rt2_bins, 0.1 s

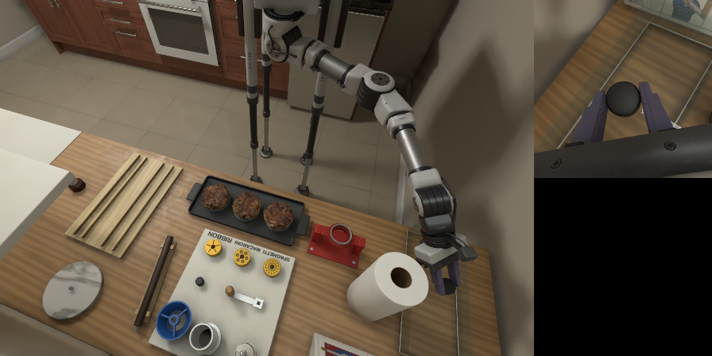R 881 547 96, 57 43 -70, 61 -79 0, 37. Base. Camera 1132 154 786, -55 -13 -83, -23 97 0

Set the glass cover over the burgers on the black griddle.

0 128 128 145 128 128 128 204 128 128 128
